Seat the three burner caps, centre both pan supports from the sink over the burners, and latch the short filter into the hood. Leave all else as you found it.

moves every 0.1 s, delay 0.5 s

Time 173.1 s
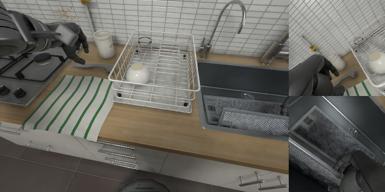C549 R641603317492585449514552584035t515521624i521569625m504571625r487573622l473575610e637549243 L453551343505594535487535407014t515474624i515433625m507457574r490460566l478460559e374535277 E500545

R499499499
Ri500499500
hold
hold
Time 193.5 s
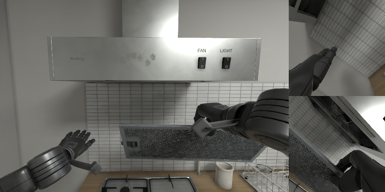C505 R541530345503578563488438577000t516540624i521555625m506553625r488551621l474552608e608552294 L432567372465576555497558419029t556396574i527357597m504348604r482355597l460377585e384572287 E500505

R486498506514496496500 L479512505504489515500m500497496e503505502
R486499506514496496500 L481511503504489516500m500498497e504506503
R486499506514496497500 L482513501503489516500m500500499
R486500507514496497500e500512501 L482512500503489516500m500501501
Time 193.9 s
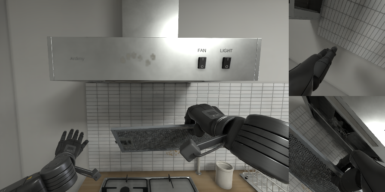C505 R535529348503563577480425563000t516540624i521555625m504553625r488551621l475552608e608556295 L420570379442561555497565424028t556396574i527357597m504349605r482355597l460377585e385575287 E500505

R486498507515496496500 L485511498502488516500m500501501
R487499506515496496500 L489510497502489516500
R487499506515496496500 L493508496502489516500
R487499507514496497500 L494507495502489516500
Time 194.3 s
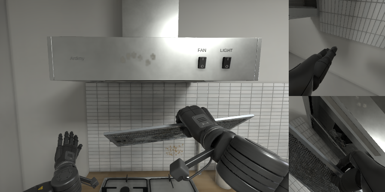C505 R529528352502546589473415545000t516540624i521555625m504553625r488551621l475552608e607561296 L410575381423543547495569428030t556396574i527357597m504346601r482355597l460377585e386578288 E500505

R486499507514496496500r501494497l500499499 L497506494501489516500
R487499508515496496500 L498506493501489516500
R487499507515496496500 L503505492501489517500
R488499506513496497500 L507502491501489517500e513502509
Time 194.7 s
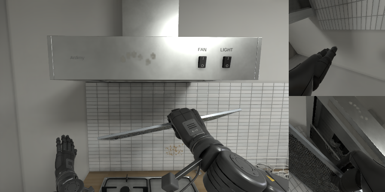C505 R523527355499528596466410526000t516540624i521554625m504553625r488551621l475552608e606566296 L403579381409522534490570429029t556396574i527357597m504347602r482355597l460377585e389580290 E500505

R489499505512497497500 L510501491500490516500e513504508
R490498505511497497500 L510500491500490516500e513510506
R492498504509497498500 L513501490500490517500e513518503
R493498504508498499500 L517498490501490517500e515520503
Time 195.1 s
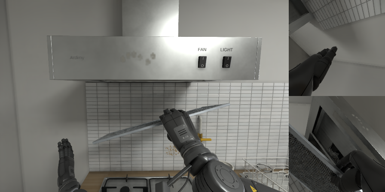C505 R517527359494509599460409505000t516540624i521554625m504553625r488551621l474552608e604572297 L400581378402499519485569429029t556396574i527357597m504347602r482355597l460377585e393583292 E500505

R495499503507498499500 L521495489501490517500e515520502
R496499501505499499500 L525493489501490517500e515518502
R498499500503499499500 L528493489500490517500e515517501
L529493489500490517500e515516501
